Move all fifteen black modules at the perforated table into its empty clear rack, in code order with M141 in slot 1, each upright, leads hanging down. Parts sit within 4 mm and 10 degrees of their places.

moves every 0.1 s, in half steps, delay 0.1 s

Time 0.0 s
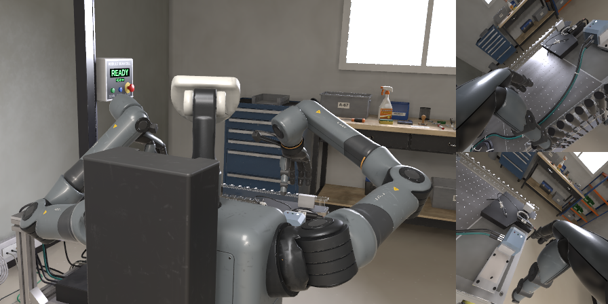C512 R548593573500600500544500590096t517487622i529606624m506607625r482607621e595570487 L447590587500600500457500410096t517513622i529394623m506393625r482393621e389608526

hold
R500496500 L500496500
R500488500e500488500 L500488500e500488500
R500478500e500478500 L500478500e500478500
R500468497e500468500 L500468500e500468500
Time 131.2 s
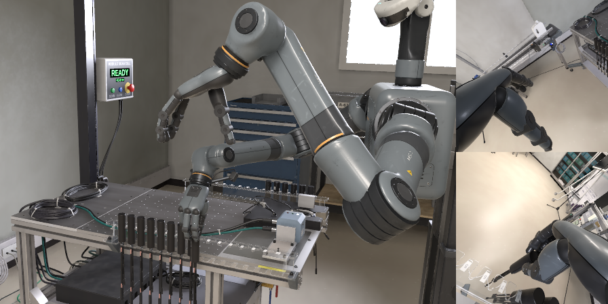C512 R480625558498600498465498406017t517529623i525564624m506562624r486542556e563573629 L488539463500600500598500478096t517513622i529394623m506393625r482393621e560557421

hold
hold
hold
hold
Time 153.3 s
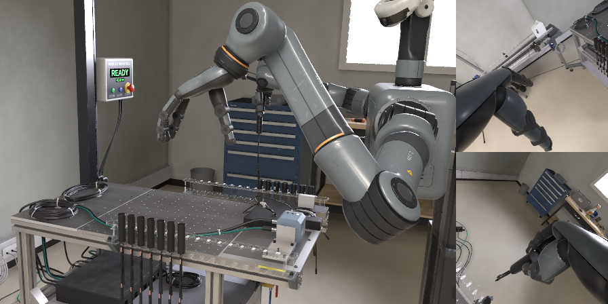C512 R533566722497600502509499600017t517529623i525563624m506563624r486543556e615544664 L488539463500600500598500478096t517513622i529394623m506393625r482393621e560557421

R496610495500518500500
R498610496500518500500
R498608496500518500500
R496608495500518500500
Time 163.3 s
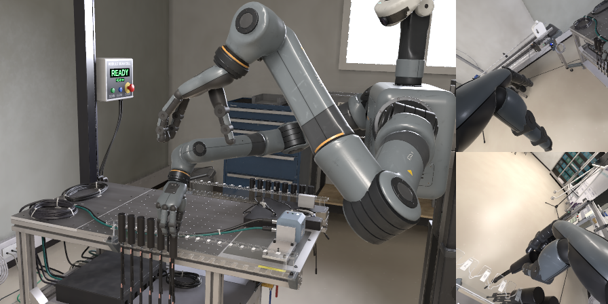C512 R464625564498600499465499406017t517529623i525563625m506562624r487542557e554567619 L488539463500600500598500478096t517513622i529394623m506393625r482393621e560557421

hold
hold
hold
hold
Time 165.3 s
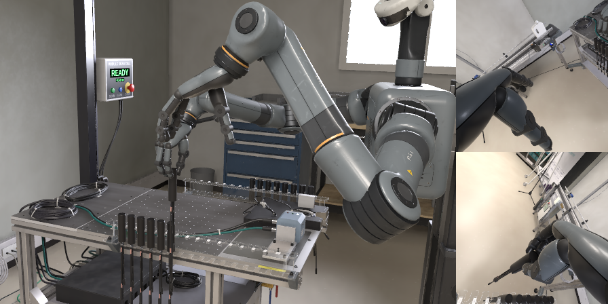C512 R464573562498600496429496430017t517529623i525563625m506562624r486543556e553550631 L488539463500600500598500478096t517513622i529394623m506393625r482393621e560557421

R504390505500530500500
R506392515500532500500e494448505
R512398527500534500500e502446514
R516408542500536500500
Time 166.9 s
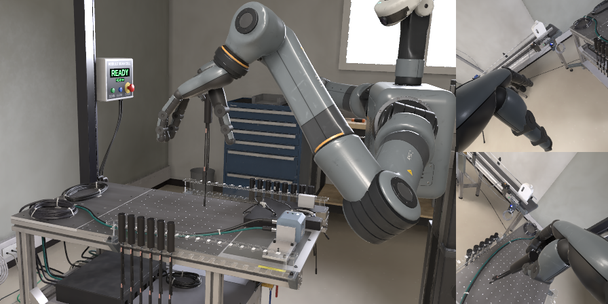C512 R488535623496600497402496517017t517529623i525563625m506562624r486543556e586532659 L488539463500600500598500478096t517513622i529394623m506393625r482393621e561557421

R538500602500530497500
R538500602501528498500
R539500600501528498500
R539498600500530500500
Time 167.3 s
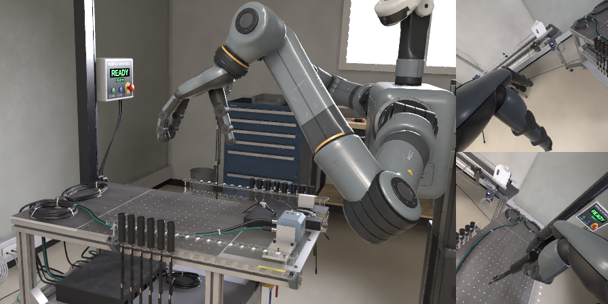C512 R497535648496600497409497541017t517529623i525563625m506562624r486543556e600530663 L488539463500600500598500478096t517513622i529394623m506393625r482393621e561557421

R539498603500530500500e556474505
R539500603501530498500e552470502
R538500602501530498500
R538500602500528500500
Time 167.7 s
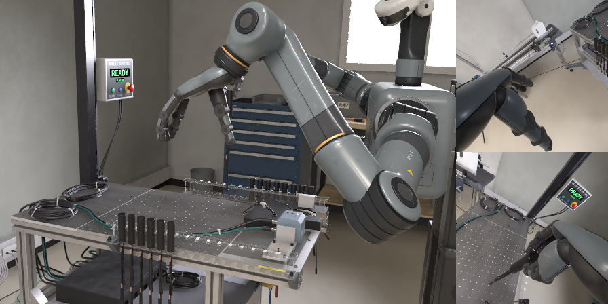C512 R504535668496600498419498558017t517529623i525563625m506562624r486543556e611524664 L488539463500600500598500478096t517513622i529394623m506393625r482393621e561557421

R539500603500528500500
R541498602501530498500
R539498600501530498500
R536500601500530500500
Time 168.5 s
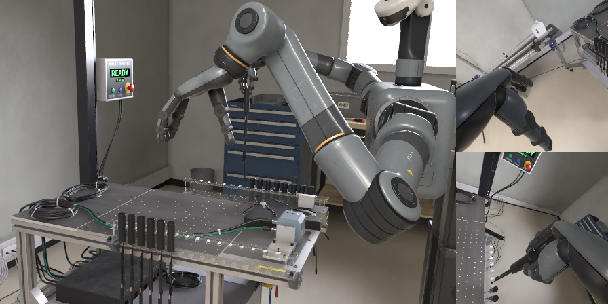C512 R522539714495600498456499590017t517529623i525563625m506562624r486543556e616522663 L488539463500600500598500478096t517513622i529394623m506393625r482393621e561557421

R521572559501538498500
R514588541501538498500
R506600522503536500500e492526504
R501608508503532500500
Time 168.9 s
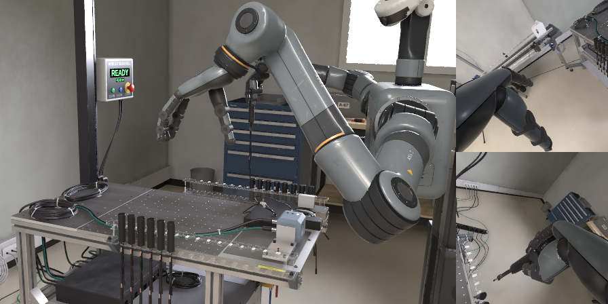C512 R525555724496600499480500598017t517529623i525563625m506562624r486543556e615528664 L488539463500600500598500478096t517513622i529394623m506393625r482393621e561557421

R500606500500530500500
R498608496500530500500
R496608495501530498500
R499610494501530498500
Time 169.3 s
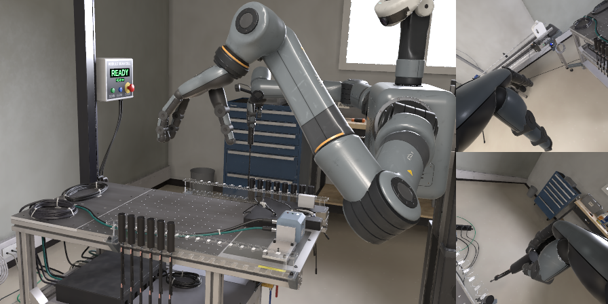C512 R525579724496600500503500600017t517529623i525563625m506562624r486543556e611538665 L488539463500600500598500478096t517513622i529394623m506393625r482393621e560557421

R498606496500528500500
R498608496500528500500
R498608493501528498500e463552486
R496606492501524498500
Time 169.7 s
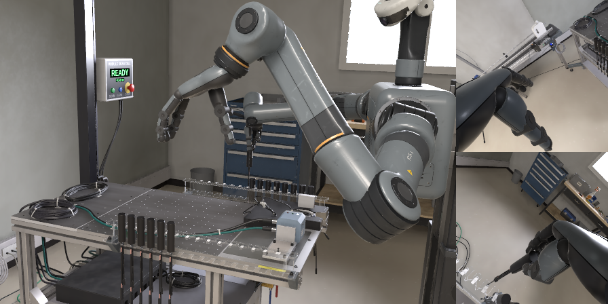C512 R524603724496600500525501597017t517529623i525563625m506562624r486543556e603550663 L488539463500600500598500478096t517513622i529394623m506393625r482393621e560557421

R494596491502514501500
R497586488502508501500
R499562489
R498540493
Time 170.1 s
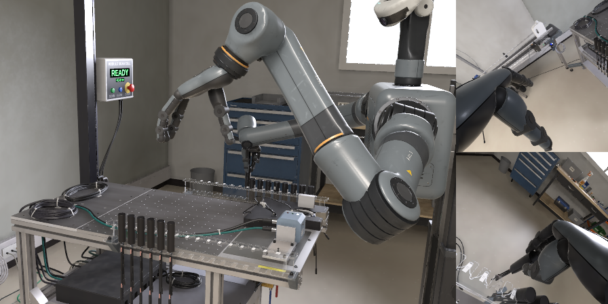C512 R523623721497600501535500594017t517529623i525563625m506562624r486543556e598559659 L488539463500600500598500478096t517513622i529394623m506393625r482393621e560557421

R500518497
hold
hold
R500498500
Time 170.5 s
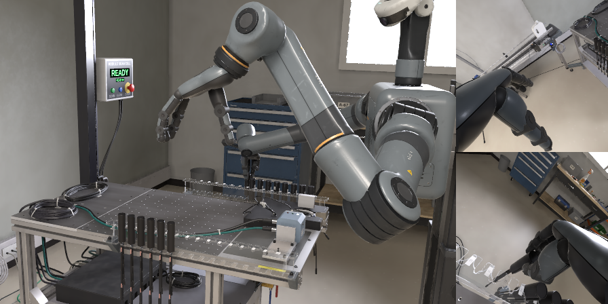C512 R523627721497600501535500594017t517529623i525563625m506562624r486543556e598560659 L488539463500600500598500478096t517513622i529394623m506393625r482393621e560557421

hold
hold
hold
hold
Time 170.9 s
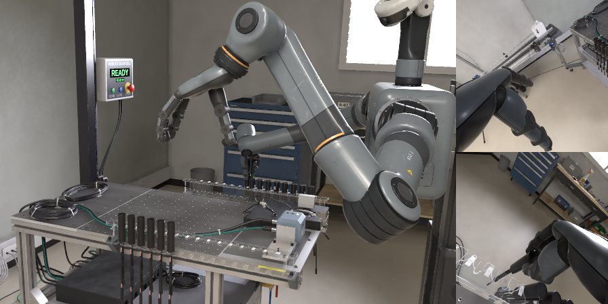C512 R523627721497600501535500594017t517529623i525563625m506562624r486543556e598560659 L488539463500600500598500478096t517513622i529394623m506393625r482393621e560557421

hold
hold
hold
R496498489
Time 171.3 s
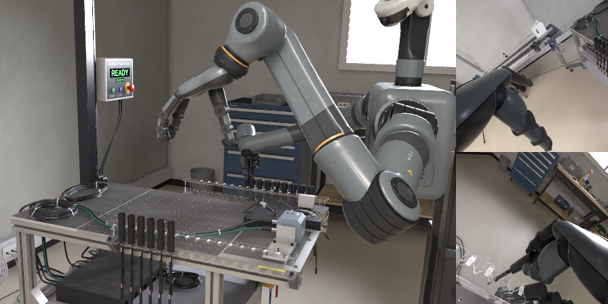C512 R523627721497600501535500594017t517529623i525563625m506562624r486543556e598560659 L488539463500600500598500478096t517513622i529394623m506393625r482393621e560557421

R493498480
R491500473
R487500470498500499500
R489500469
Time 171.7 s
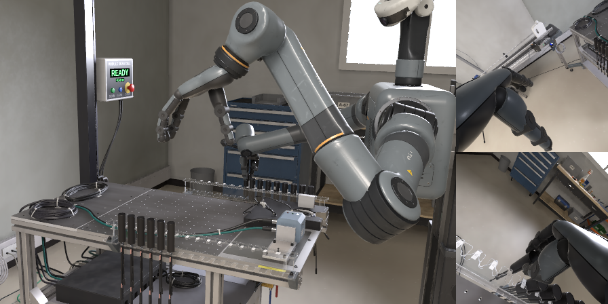C512 R521627716497600501535500594017t517529623i525563625m506562624r486543556e598561658 L488539463500600500598500478096t517513622i529394623m506393625r482393621e560557421

R491500473
R495504484
R497506490
hold
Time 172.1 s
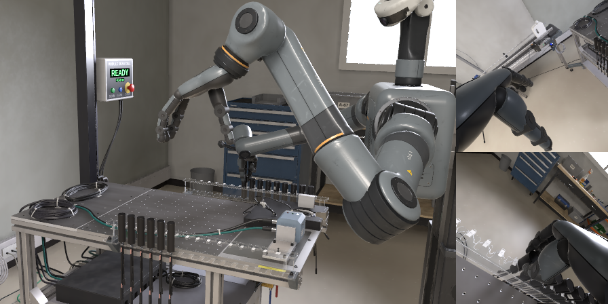C512 R519627712497600500535501594017t517529623i525563625m506562624r486543556e598562658 L488539463500600500598500478096t517513622i529394623m506393625r482393621e560557421

hold
R500500500
hold
hold
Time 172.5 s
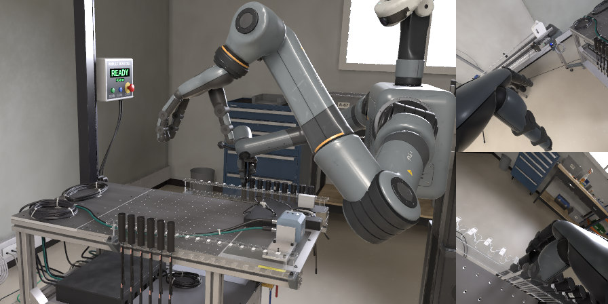C512 R519628711497600500535501594017t517529623i525563625m506562624r486543556e598562658 L488539463500600500598500478096t517513622i529394623m506393625r482393621e560557421

hold
Rt504523492i499485495m500489496
hold
R500500500t503515496i499490497m500493498
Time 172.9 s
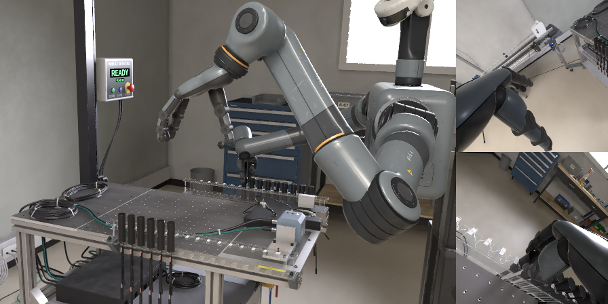C512 R519628711497600500535501594017t517529623i525563625m506562624r486543556e598562658 L488539463500600500598500478096t517513622i529394623m506393625r482393621e560557421

Rt500504499i500498499m500499499
Rt499500500i500501500m500501500
Rt499499500i500501500m500502500
R500496500t499499500i500502500m500502500
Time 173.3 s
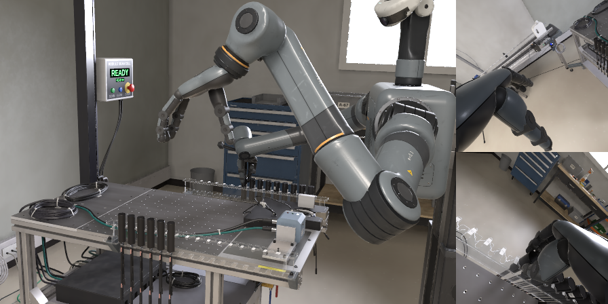C512 R519628711497600500535501594021t517527623i525565625m506563625r486543556e597562658 L488539463500600500598500478096t517513622i529394623m506393625r482393621e560557421

R500482500t500498500i500502500m500502500
R500464497500498500500t500494500i501507500m500508500r500499503e507478510
R499444494500496500500t500489500i501511500m500513500r500498506
R492432481498486499500t500485500i501515500m500516500r500498506
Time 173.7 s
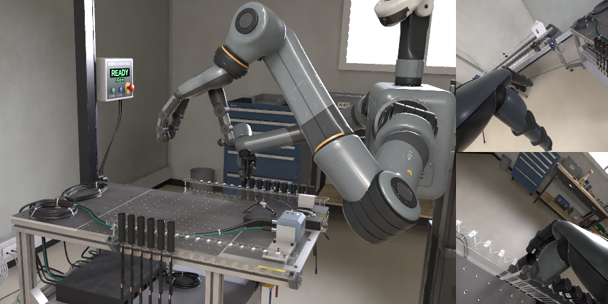C512 R519622711497600500534501594031t517523623i526570625m506569625r487542558e599558660 L488539463500600500598500478096t517513622i529394623m506393625r482393621e560557421

R476442446492464497500t500490500r500499506
R462458415491444496500r500500505
R456468403491434496500
R455470400489430494500e514474508
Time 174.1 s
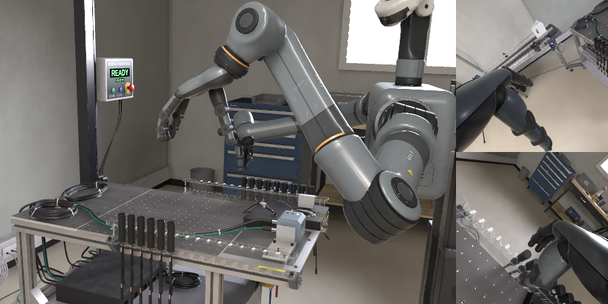C512 R512610695500600496497504600055t516511623i527583625m506583625r487540566e604553662 L488539463500600500598500478096t517513622i529394623m506393625r482393621e560557421

R455476400489432494500e504478505
R454478399490432497500
R452482398491430498500
R452484398491430498500
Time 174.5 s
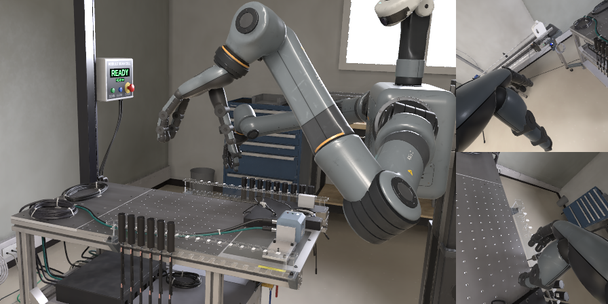C512 R502605673507599492448510585056t516511623i527583625m506583625r487541566e604550663 L488539463500600500598500478096t517513622i529394623m506393625r482393621e560557421

R452490398491430498500
R454492399493432500500
R455496398493430502500
R454500399493430502500e463508489
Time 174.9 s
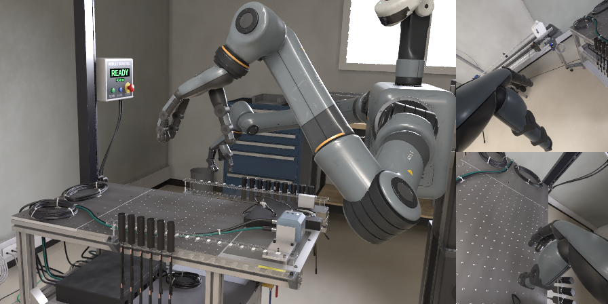C512 R494603653512599493416514552056t516511623i527583625m506583625r487541566e599552661 L488539463500600500598500478096t517513622i529394623m506393625r482393621e560557421

R455504398493430502500
R455506398495432504500
R455510398495432504500
R455512400494432505500
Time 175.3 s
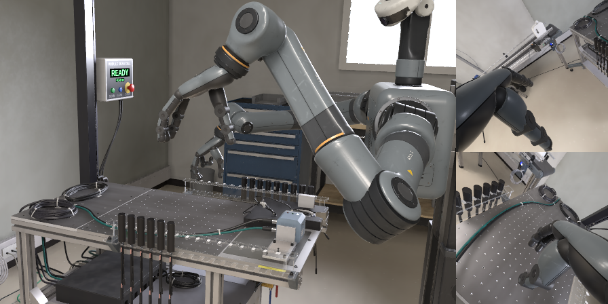C512 R484604631513599497401513502056t516511623i527583625m506583625r487541566e588556657 L488539463500600500598500478096t517513622i529394623m506393625r482393621e560557421

R455516398495430506500
R457518399497432508500
R458522400497432508500
R457526399496430509500
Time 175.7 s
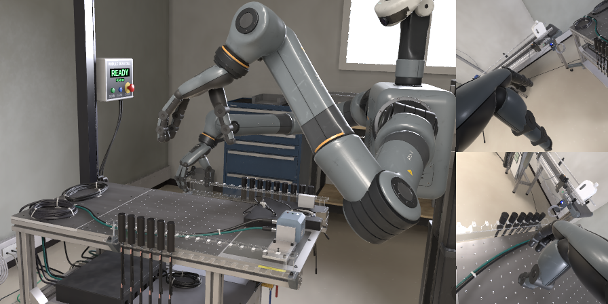C512 R474608609509600500413508452056t516511623i527583625m506583625r487541566e573560647 L488539463500600500598500478096t517513622i529394623m506393625r482393621e560557421

R458528400494432511500
R460528407494436511500
R466526419496444509500
R474522435497456508500
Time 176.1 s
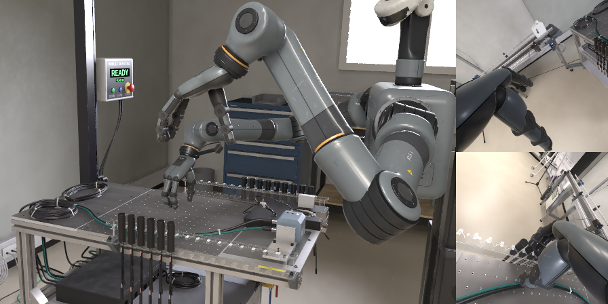C512 R465614588502600500446501416056t516511623i527583625m506583625r487541566e559562631 L488539463500600500598500478096t517513622i529394623m506393625r482393621e560557421

R481516455498470506500
R489510474499480504500
R496504489
hold
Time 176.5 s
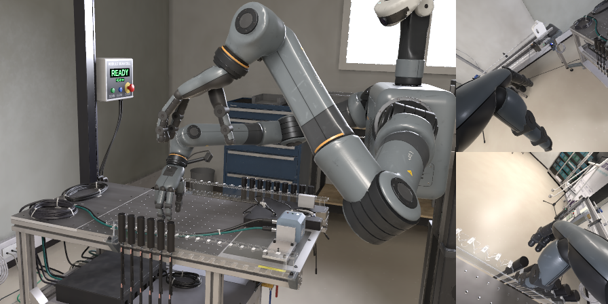C512 R461617579499600499465499406056t516511623i527583625m506583625r487541566e553562623 L488539463500600500598500478096t517513622i529394623m506393625r482393621e561557421

hold
hold
hold
R500510500t500503500i500499500m500499500
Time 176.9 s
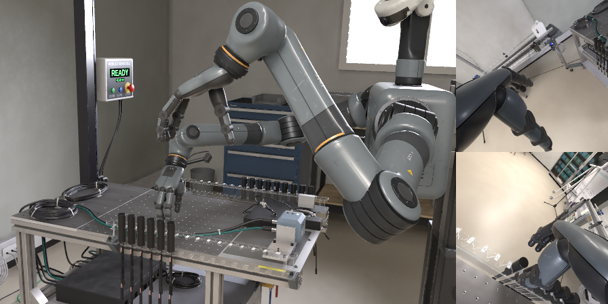C512 R461617579499600499464499407056t516511623i527583625m506583625r487541566e553562623 L488539463500600500598500478096t517513622i529394623m506393625r482393621e560557421

R498522499t500509500i499494500m500493500
R498536499t500513500i499488500m500488500
R498542499t500512500i499488500m500487500e498508486
R501538498t500510500i499488500m500487500e499506492
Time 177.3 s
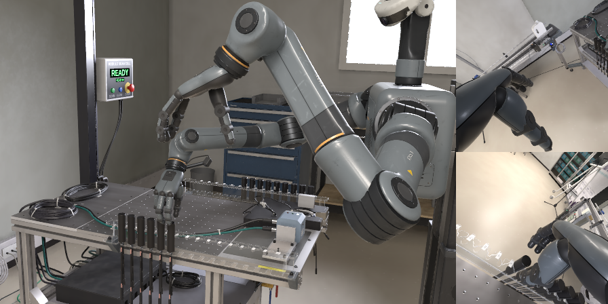C512 R461623578499600499464499407037t516521623i526574625m506574625r487541566e553564620 L488539463500600500598500478096t517513622i529394623m506393625r482393621e560557421

R502526501t500509500i499488500m500489500
R500514500t500508500i499494499m500494499
R500504497t501499499i500499499m500499499
R497496490t502512496i500494498m500495497r500500499
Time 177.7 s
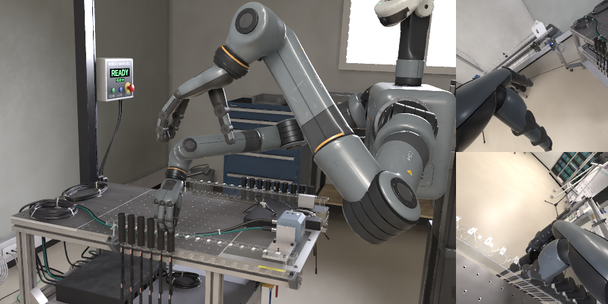C512 R461628578498600499464499407020t516527624i525565625m506563625r487541566e553564619 L488538463500600500598500478096t517513622i529394623m506393625r482393621e560557421

R492492481t503524491i499487496m500489495r500500497
R489490474t504533487i499482494m500484493
R491490473r500500497
R492492471t504532487i498481494m500484493r500500497
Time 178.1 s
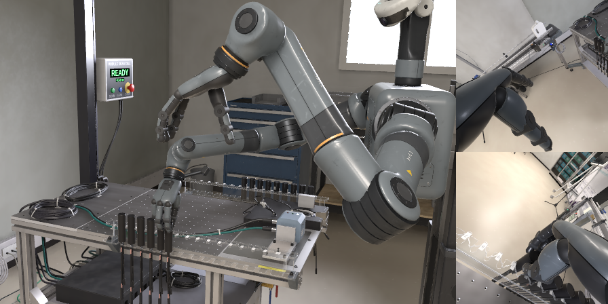C512 R459626574499600499464499407017t516530623i525564624m506562624r487541564e551563616 L487539463500600500598500478096t517513622i529394623m506393625r482393621e560557421

R489494474
R489496474t504530488i499482494m500485493r500500497
R491498476t504528489i499484494m500486494
R495500484t504525491i499485495m500488495r500501497
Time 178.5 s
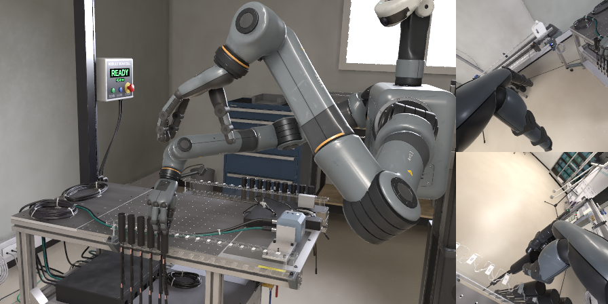C512 R457625568499600499464499407017t516529623i525564625m506562624r487541560e548562610 L488539463500600500598500478096t517513622i529394623m506393625r482393621e560557421

R499498494500500503500t504523492i499487495m500489495
R500498500t503522493r500501498
Rt503521493i499488496m500490496r500501499
Rr500501499
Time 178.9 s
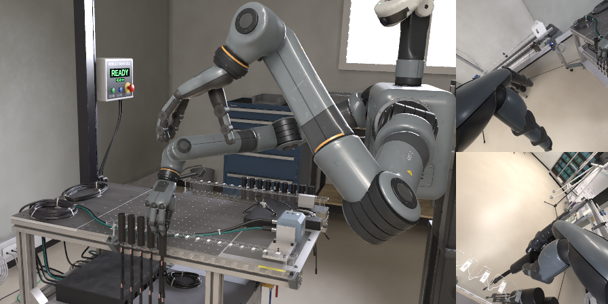C512 R456625567498600499464499407017t516529623i525564625m506562624r487542557e548562610 L488539463500600500598500478096t517513622i529394623m506393625r482393621e560557421

hold
Rt503522493i499487496
hold
hold
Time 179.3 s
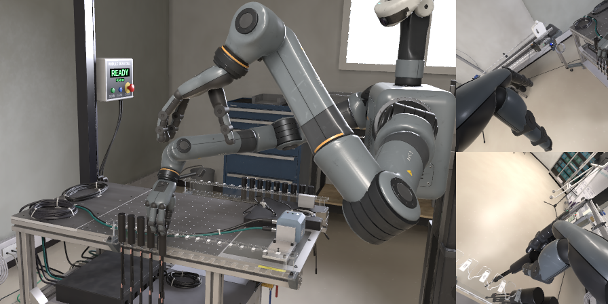C512 R456625567498600499464499407017t516529623i525564625m506562624r486543557e548562610 L488539463500600500598500478096t517513622i529394623m506393625r482393621e560557421

hold
hold
hold
hold
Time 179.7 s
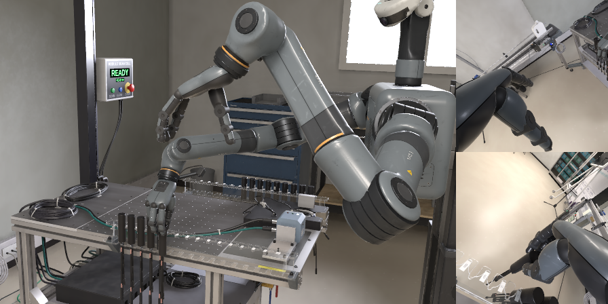C512 R456625567498600499464499407017t516529623i525564625m506562624r486543557e548562610 L488539463500600500598500478096t517513622i529394623m506393625r482393621e560557421

hold
hold
hold
hold
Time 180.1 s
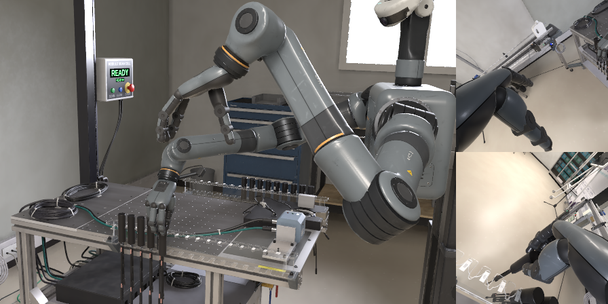C512 R456625567498600499464499407017t516529623i525564625m506562624r486543557e548562610 L488539463500600500598500478096t517513622i529394623m506393625r482393621e560557421

R500486497498500499500
R496468495497502498500
R496442492496506499500
R497422490496512499500
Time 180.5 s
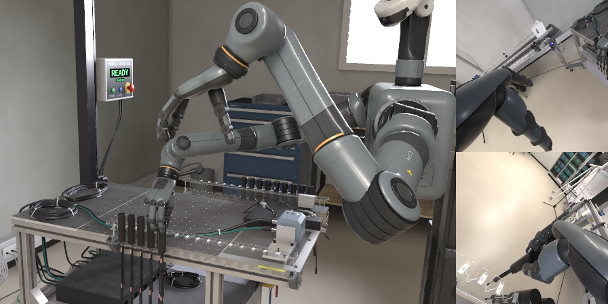C512 R456621566499600498463497407017t516529623i525564625m506562624r486543557e548561612 L488539463500600500598500478096t517513622i529394623m506393625r482393621e560557421

R499404494496520499500e509476547
R501396498498526499500e510468550
R502394501500528500500e509466544
R502390501500530500500e506464538
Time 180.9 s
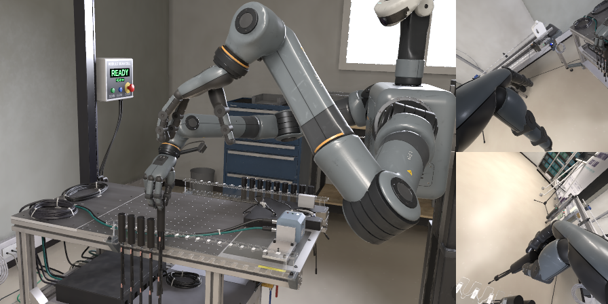C512 R456599565498600496449495414017t516529623i525564625m506562624r486543557e550554622 L488539463500600500598500478096t517513622i529394623m506393625r482393621e561557421

R502392501498530499500e505464529
R502390501498530499500e499456522
R502390501500530500500
R503390502501530498500
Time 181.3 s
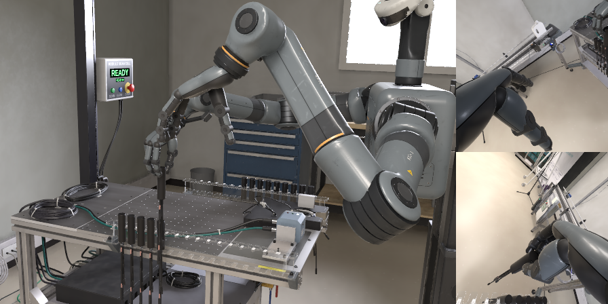C512 R456576565497600495431495428017t516529623i525564625m506562624r486543557e550545627 L488539463500600500598500478096t517513622i529394623m506393625r482393621e560557421

R504390505498530499500
R506392512500532500500
R512398527500536500500
R517406543500538500500
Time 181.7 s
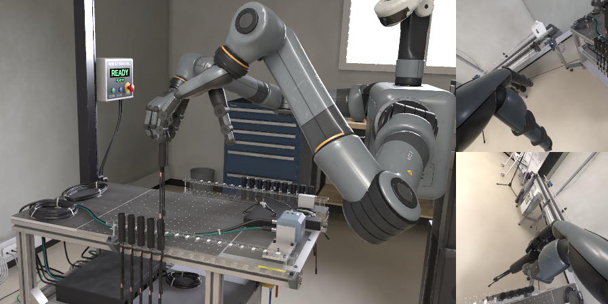C512 R457552567497600496416495446017t516529623i525564625m506562624r486543557e550535630 L488539463500600500598500478096t517513622i529394623m506393625r482393621e560557421

R524424561500538500500
R530440576498536499500
R534460591500536497500e541482552
R536476598501534498500e547486554
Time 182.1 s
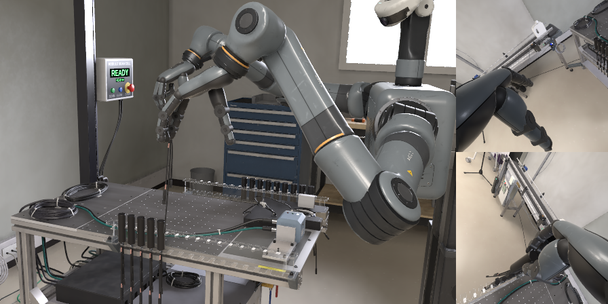C512 R463537581496600495404495472017t516529623i525564625m506562624r486543557e557530638 L488539463500600500598500478096t517513622i529394623m506393625r482393621e560557421

R538490602501532498500e551496554
R538496602500528497500e554504551
R538498602500528500500e556502548
R538502602501528498500e562498545
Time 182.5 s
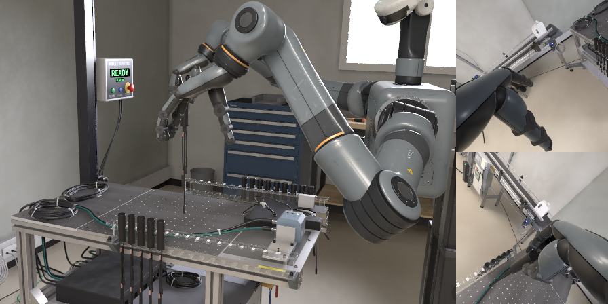C512 R471535604496600496400495495017t516529623i525564625m506562624r486543557e569530650 L488539463500600500598500478096t517513622i529394623m506393625r482393621e561556421

R538500602500528497500
R538498602500530497500
R538498602500530500500
R541502602500528500500
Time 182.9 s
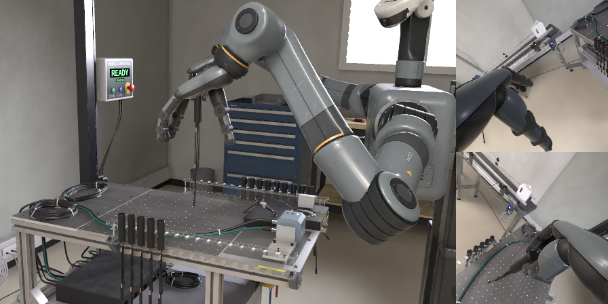C512 R480535629495600497402496520017t516529623i525564625m506562624r486543557e582529658 L487539463500600500598500478096t517513622i529394623m506393625r482393621e560557421

R539498600501528498500
R538498602500530497500
R536500601500530497500
R538500602500528500500e553484513
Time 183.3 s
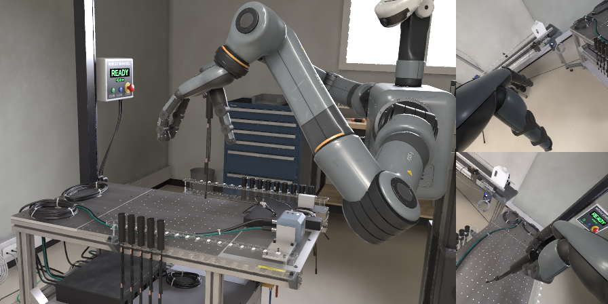C512 R489535651495600497409497541017t516529623i525564625m506562624r486543557e594527662 L488539463500600500598500478096t517513622i529394623m506393625r482393621e560557421

R539500603500528500500e553482510
R541500602501530498500e541484506
R538498602501530498500e533484503
R538498602500530500500e529486502
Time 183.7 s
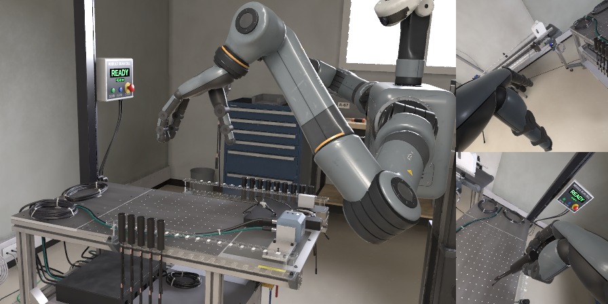C512 R496535671495600498419497558017t516529623i525564625m506562624r486543557e604523663 L488539463500600500598500478096t517513622i529394623m506393625r482393621e561557421

R536500601500528500500
R537500599501528498500
R538498602501530498500
R538500602501530498500
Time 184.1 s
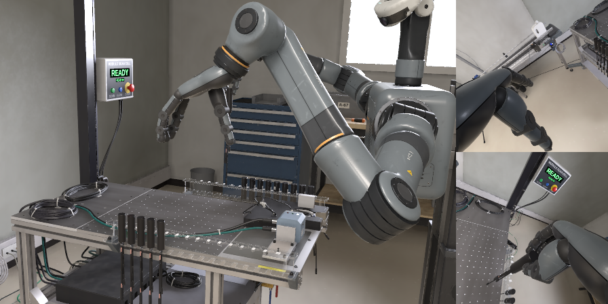C512 R504535693495600498433498574017t516529623i525564625m506562624r486543557e607522663 L488539463500600500598500478096t517513622i529394623m506393625r482393621e560557421

R539508600500530500500
R537518596500532500500
R534534591503536500500
R527552576501538498500
